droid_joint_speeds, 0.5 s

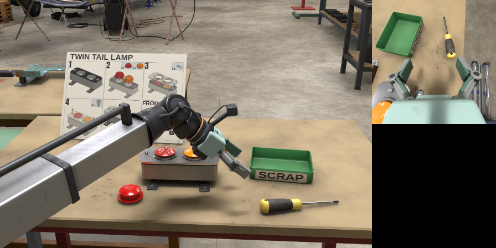R joints 35 96 177 177 -37 -61 -127, 741 -641 102, 14 -75 -64, -98 -17 -1, 96. Torso joints 550. Camera -182 -587 604, 92 9 -39, 9 -100 -2

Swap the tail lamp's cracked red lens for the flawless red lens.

[-0.31, 0.06, 0.022, 0.022, -0.15, -0.41, 0.34, 0.00, 0.000]
